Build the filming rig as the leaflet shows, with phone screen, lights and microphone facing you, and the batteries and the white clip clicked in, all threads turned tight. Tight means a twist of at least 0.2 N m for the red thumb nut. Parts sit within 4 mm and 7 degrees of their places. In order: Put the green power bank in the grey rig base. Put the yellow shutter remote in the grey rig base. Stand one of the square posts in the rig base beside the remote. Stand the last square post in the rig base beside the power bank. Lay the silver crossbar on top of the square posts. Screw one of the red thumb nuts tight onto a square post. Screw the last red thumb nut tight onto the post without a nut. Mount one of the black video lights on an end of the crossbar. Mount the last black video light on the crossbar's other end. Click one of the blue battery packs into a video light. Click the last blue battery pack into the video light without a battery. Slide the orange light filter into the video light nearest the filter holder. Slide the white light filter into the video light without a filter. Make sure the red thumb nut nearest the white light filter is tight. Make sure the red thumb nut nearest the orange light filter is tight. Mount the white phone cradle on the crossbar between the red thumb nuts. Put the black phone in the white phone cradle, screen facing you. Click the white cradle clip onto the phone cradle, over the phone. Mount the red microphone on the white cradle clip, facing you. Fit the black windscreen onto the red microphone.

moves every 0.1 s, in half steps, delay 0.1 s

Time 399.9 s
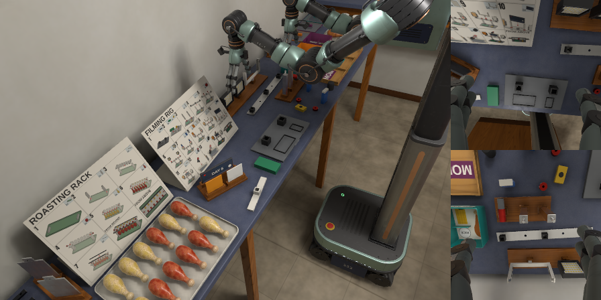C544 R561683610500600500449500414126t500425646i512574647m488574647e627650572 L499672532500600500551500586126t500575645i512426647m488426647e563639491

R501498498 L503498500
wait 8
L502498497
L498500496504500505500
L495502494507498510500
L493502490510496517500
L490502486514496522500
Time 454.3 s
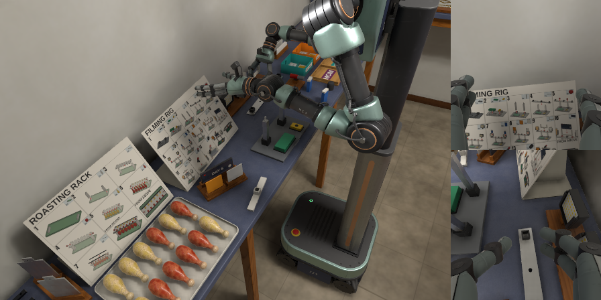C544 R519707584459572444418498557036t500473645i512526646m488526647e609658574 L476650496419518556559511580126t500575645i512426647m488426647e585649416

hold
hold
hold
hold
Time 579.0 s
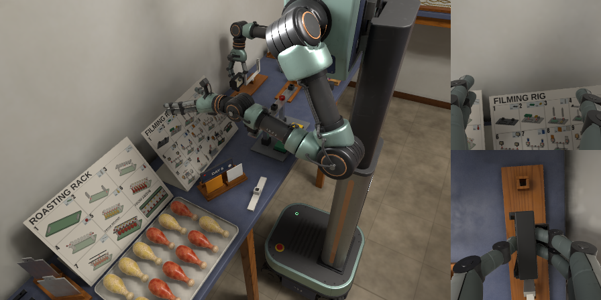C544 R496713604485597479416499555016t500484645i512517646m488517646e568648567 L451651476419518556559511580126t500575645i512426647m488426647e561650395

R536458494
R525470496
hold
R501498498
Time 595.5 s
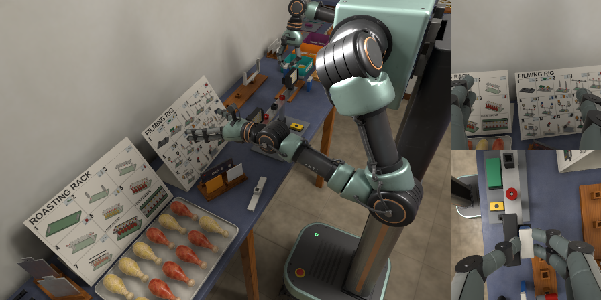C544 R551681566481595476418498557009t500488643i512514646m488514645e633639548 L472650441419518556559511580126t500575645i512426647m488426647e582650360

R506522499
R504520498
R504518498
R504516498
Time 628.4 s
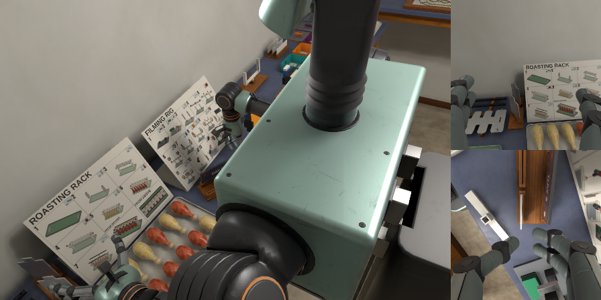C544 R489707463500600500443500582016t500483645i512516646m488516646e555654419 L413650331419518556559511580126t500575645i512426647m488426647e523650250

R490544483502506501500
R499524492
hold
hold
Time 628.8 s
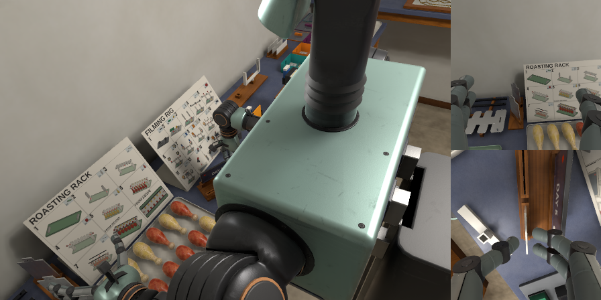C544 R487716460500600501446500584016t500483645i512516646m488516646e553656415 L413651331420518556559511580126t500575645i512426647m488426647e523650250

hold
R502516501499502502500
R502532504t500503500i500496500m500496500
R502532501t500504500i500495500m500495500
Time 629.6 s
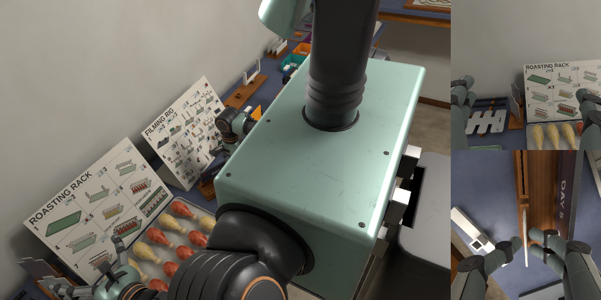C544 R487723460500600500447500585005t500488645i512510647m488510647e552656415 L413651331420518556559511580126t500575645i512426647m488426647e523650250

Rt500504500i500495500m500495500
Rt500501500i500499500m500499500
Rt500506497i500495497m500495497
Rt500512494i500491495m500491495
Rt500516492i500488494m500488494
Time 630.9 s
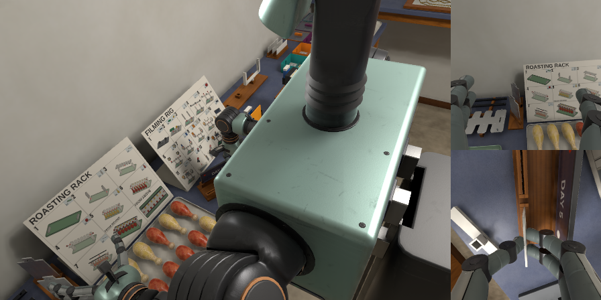C544 R487722461500600500447500585000t500492645i512506646m488506646e552656415 L413651331420518556559511580126t500575645i512426647m488426647e523650250

R501466498
R501466498
R501468498
R501478498
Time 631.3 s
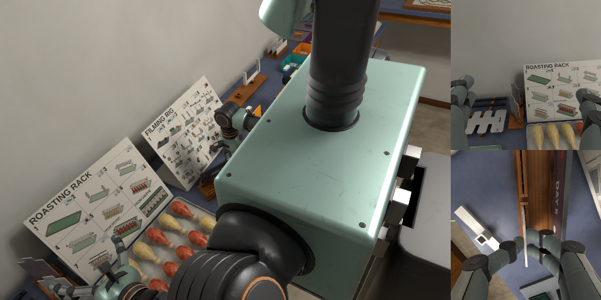C544 R487716461500600500447500585000t500492645i512506646m488506646e554655416 L413651331420518557559511580126t500575645i512426647m488426647e523650250

hold
hold
hold
R506484512
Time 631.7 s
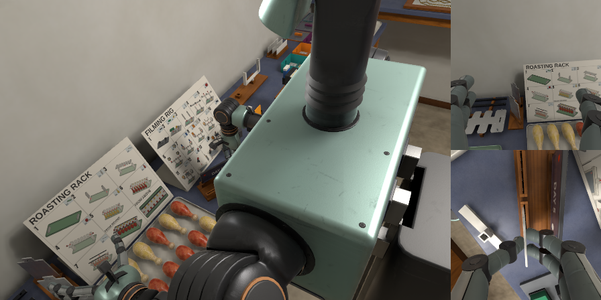C544 R487714461500600500447500585000t500492645i512506646m488506646e554655416 L413651331420518556559511580126t500575645i512426647m488426647e523650250

R510466524500498503500
R509444536501498506500
R507430542503496507500
R504416547504496508500
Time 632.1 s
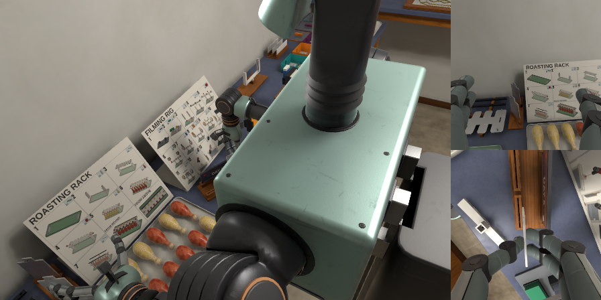C544 R489704468497600501446497584000t500492645i512506646m488506646e557652424 L413651331420518557559511580126t500575645i512426647m488426647e523650250

R503406548503494510500
R505404548503494510500
R505406548505494511500
R509408550505492511500
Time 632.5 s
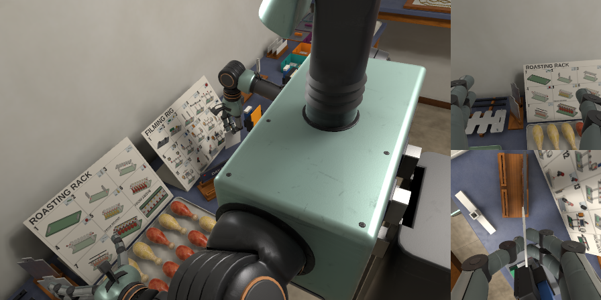C544 R489684479489599504443491582000t500492645i512506646m488506646e562643436 L413651331420518557559511580126t500575645i512426647m488426647e523650250

R512406555506490509500
R520414558504486505500
R526424560503486502500
R530440555503486500500
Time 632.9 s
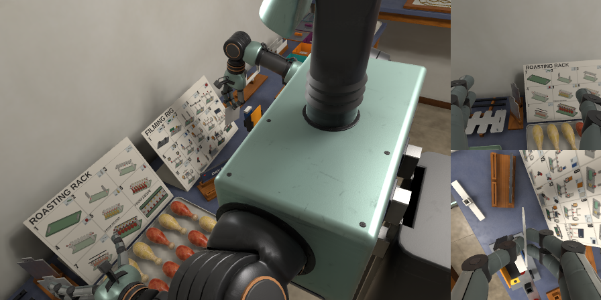C544 R493666492484599506436486576000t500492645i512506646m488506646e567630448 L413651331420518557559511580126t500575645i512426647m488426647e523650250

R529458545501488496500
R519478525500492497500
hold
R502498497
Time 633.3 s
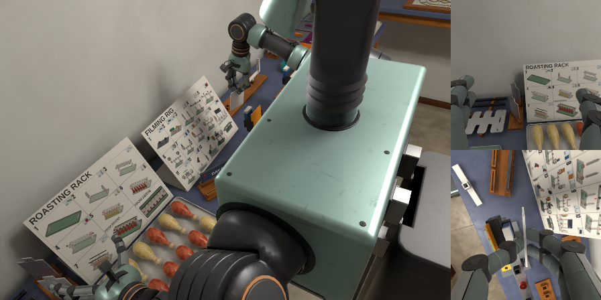C544 R497661498485599505431487571000t500492645i512506646m488506646e567625451 L413651332420518556559511580126t500575645i512426647m488426647e523650250

hold
hold
B499494500
B496483500
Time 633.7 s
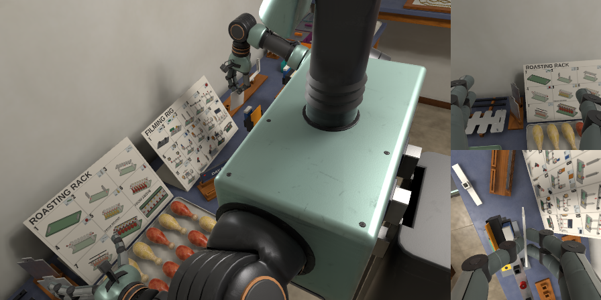C544 R497660498486599505431486572000t500492645i512506646m488506646e568625452 L413651332420518557559511580126t500575645i512426647m488426647e523650250

B493470500
B491458500
B489449500
B487443500
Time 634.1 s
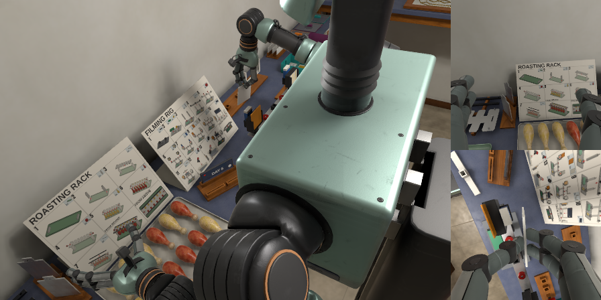C544 R508660510486599505431486572000t500492645i512506646m488506646e580625464 L425651343420518557559511580126t500575645i512426647m488426647e535650263

B486439500
B486437500
B486439500
B487442500
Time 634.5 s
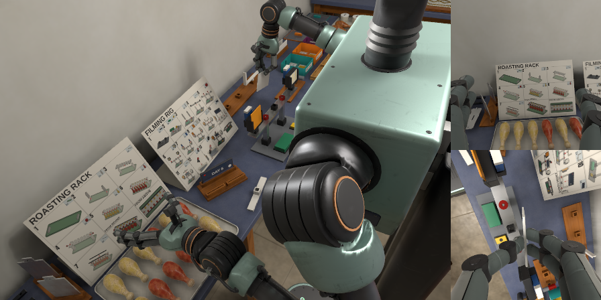C544 R528661531485599505431486572000t500492645i512506646m488506646e598625484 L444650364419518556559511580126t500575645i512426647m488426647e554650283

B489448500
B491457500
B492468500
B495478500
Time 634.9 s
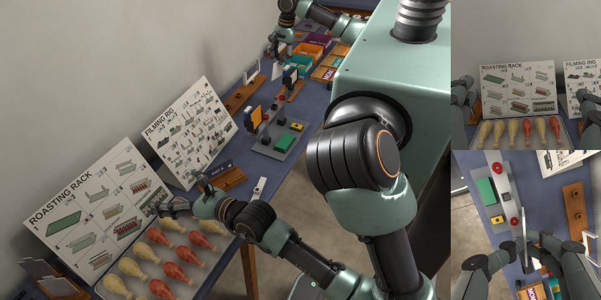C544 R542661546485599504432487572000t500492645i512506646m488506646e612625498 L458650380419518556559512580126t500575645i512426647m488426647e567650297

B498490500
hold
hold
hold
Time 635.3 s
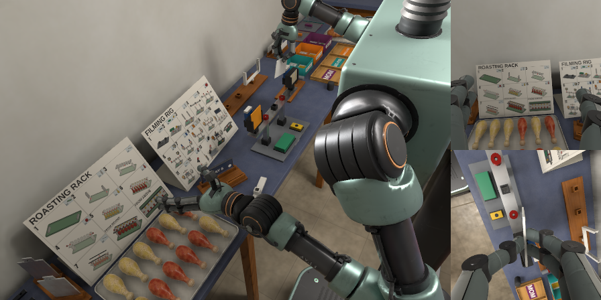C544 R542660547486599505431486571000t500492645i512506646m488506646e613625500 L459651380420518556559511580126t500575645i512426647m488426647e568650298

hold
hold
hold
hold
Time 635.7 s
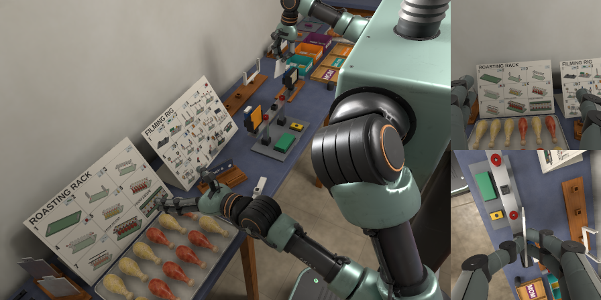C544 R543661547485599505431486572000t500492645i512506646m488506646e614625500 L459650381420518556559511580126t500575645i512426647m488426647e569650299

hold
hold
R520498514499494494500
R542500534499486487500
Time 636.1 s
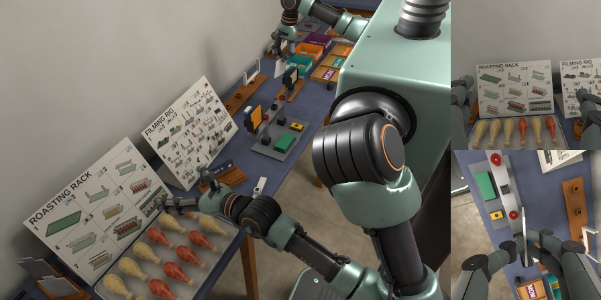C544 R544661548487599504430488570000t500492645i512506646m488506646e613625500 L459651380420518556559511580126t500575645i512426647m488426647e569650299

R557500548499480484500
R557504550497478483500
R547510541496480488500
R527514524497486493500
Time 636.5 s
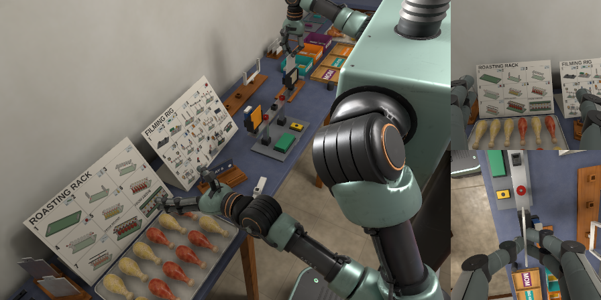C544 R555662559497600501420497559000t500492645i512506646m488506646e611622502 L459650381420518556559511580126t500575645i512426647m488426647e569650299

R515508510500492497500
hold
R502498497
hold
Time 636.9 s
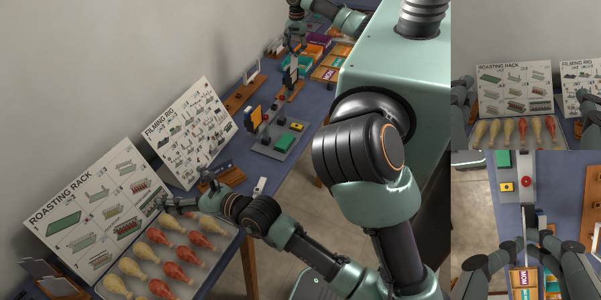C544 R557664560498600500417498556000t500492645i512506646m488506646e611622503 L459651380420518557559511580126t500575645i512426647m488426647e569650299

hold
R501502498501498498500
R502504501501496498500
R501506498
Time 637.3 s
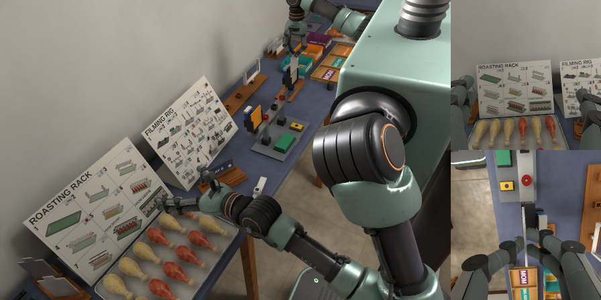C544 R557665561499600500417499555000t500492645i512506646m488506646e610622502 L459651380420518556559511580126t500575645i512426647m488426647e569650299

R501506498
R501506496
R501506496
R502508497
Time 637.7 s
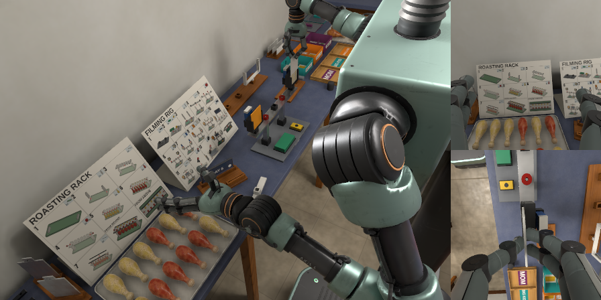C544 R557667561499600500417499555000t500492645i512506646m488506646e610623502 L459650380420518556559511580126t500575645i512426647m488426647e569650299

R502508497
R502506497
R501506496
hold
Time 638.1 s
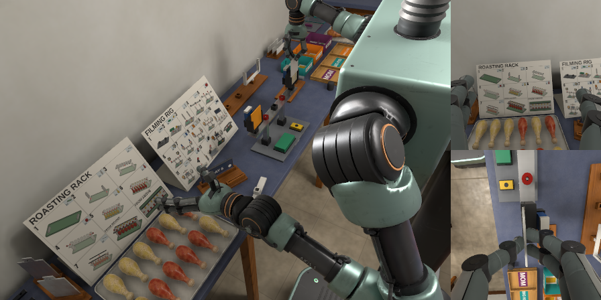C544 R558669561499600500417499555000t500492645i512506646m488506646e610624501 L459651380420518556559511580126t500575645i512426647m488426647e569650299

hold
R501496498
hold
hold
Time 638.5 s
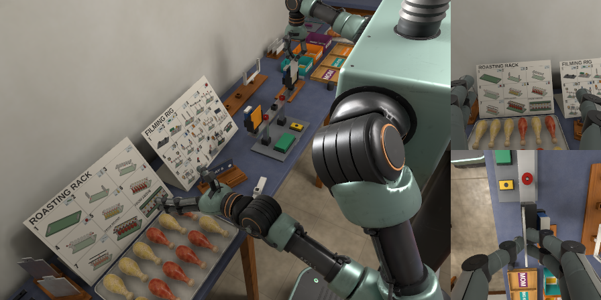C544 R558669561499600500417499555000t500492645i512506646m488506646e610624501 L459651380420518556559511580126t500575645i512426647m488426647e569650299

R501508496
R501518496
R501524496
R500524497498500499500
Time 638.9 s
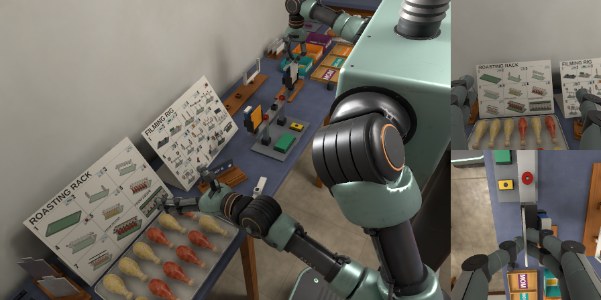C544 R558673561499600500417499555000t500492645i512506646m488506646e610625501 L459651380420518556559511580126t500575645i512426647m488426647e569650299

R500526497498500496500
R500524497
R500520497500500497500
R501514498
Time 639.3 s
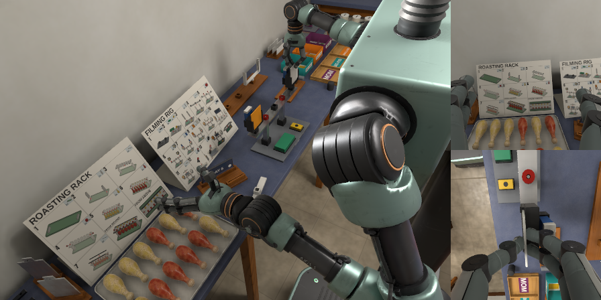C544 R557679561501600499417502555000t500492645i512506646m488506646e607627500 L459651380420518556559511580126t500575645i512426647m488426647e569650299

R501508498
R502504497
hold
R500498497
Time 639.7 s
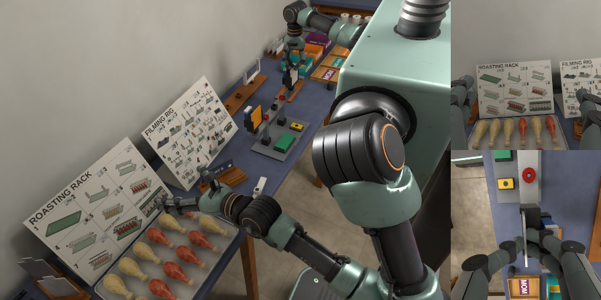C544 R558680561501600499417502555000t500492645i512506646m488506646e606628499 L459650380420518556559511580126t500575645i512426647m488426647e569650299

hold
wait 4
R501500496
hold
hold
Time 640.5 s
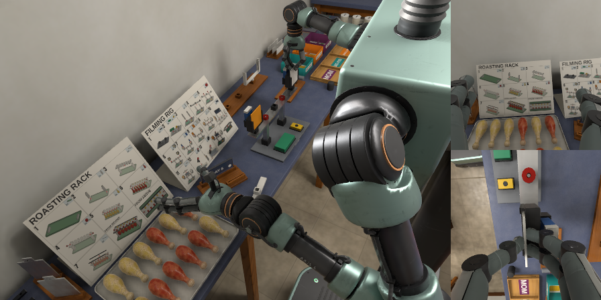C544 R557680561501600499417502555000t500492645i512506646m488506646e606628499 L459651380420518556559511580126t500575645i512426647m488426647e569650299

R502498497498500499500
hold
Rt500508496i500494497m500494497
Rt500501500i500499500m500499500
